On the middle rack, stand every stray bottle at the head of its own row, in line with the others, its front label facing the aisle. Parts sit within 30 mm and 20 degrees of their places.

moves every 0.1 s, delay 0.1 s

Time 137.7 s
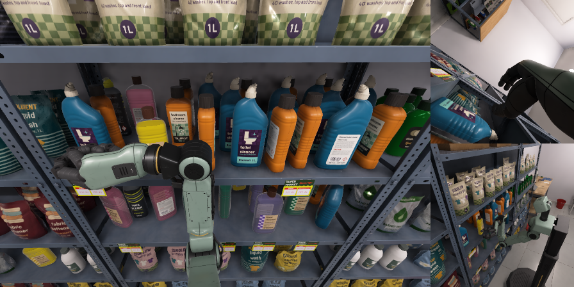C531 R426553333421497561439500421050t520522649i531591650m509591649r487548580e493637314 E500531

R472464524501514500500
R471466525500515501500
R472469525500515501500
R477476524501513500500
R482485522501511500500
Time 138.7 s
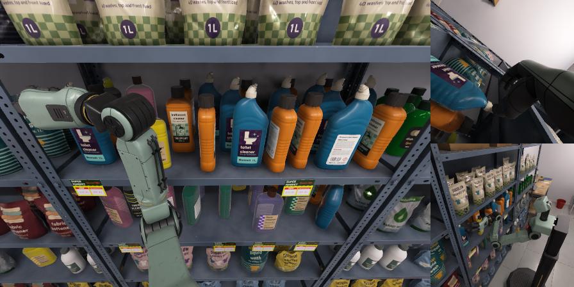C531 R407530354446497584416500446050t520522649i531591650m509591649r487548580e463612323 E500531

hold
hold
R499500502500501500500
R498500505
R495500511500503500500
R493499517500505500500
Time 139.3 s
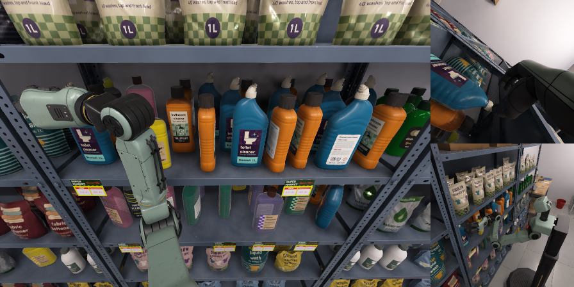C531 R407530356448496585415500448050t520522649i531591650m509591649r487548580e463613323 E500531

R491499522500507500500
R490499524501507500500
R490499522501507500500
R493499518500506500500t500501500i500499500m500499500
R495500511500504500500t500505500i500495500m500496500
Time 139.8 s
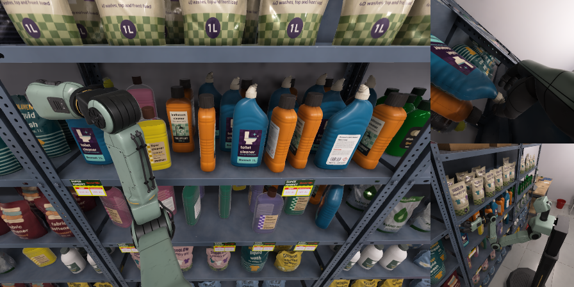C531 R402529368458496591409500458050t520522649i531591650m509591649r487548580e458612321 E500531

R498500505t500508500i500492500m500492500
R500500502t500511500i500490500m500490500
Rt500510500i500489500m500489500
Rt500510500i500502500m500489500
Rt500503500i500500499m500494500
